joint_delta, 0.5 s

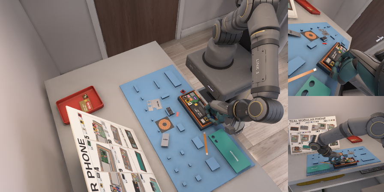R joints -63 32 -6 85 -23 93 155, 341 285 847, 16 -1 -99, 0 -100 1, 0, tips 15 31 91, 15 47 92, 6 38 53. Torso joints 409. Base. Camera 684 509 1490, -23 -54 -81, -89 45 -4

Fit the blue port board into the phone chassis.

R495468504515477501463508t500493500i499508500m500499504 B500500500
